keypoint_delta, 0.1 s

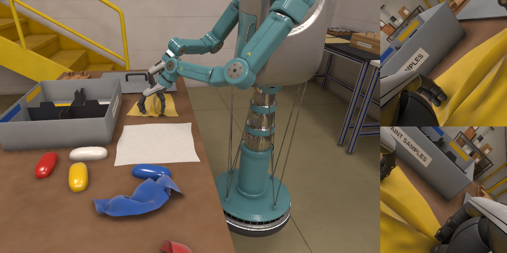R -164 456 1238, -2 100 0, -100 -2 -9, 0, tips 15 34 124, 21 47 125, 5 47 125. L -161 495 1059, 1 100 0, 100 -1 0, 64, tips 15 -7 124, 21 -86 125, 4 -86 125. Base. Camera 510, 0 48 88, 100 0 0

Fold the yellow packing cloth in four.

R500500500t505536483i497477487m501488493 L500502500505500500496500500t500500500i501500500m500500500 B500500500
